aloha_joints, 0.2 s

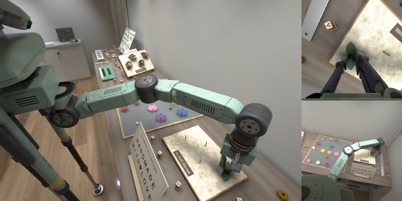R joints 11 103 94 56 77 94 78, 736 -421 899, 0 0 -100, -57 82 0, 19. Torso joints 617. Base. Camera 397 -567 1406, 29 76 -58, 92 -38 -4
[0.198, 1.795, 1.641, 0.971, 1.345, 1.637, 1.363, 0.16, 0.617, 0.000, 0.000, 0.000]

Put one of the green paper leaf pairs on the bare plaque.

[0.196, 1.792, 1.642, 0.975, 1.346, 1.634, 1.360, 0.15, 0.617, 0.000, 0.000, 0.000]
